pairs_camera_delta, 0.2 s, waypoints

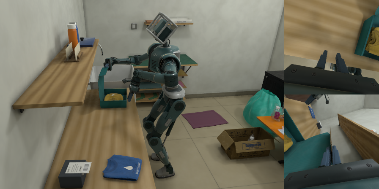R -320 -239 1919, -13 41 -90, -2 -91 -41, 7. L -96 33 1622, -34 87 35, -13 -41 90, 28. Base. Camera 866, 0 -91 -42

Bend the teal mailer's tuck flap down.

R: position x=-1 y=+9 z=+4 rotation rx=-1.6 ry=-5.2 rz=+11.3 grip=+1 | L: position x=-1 y=+0 z=+1 | base forward=+0 left=+0 turn_left=+0.0
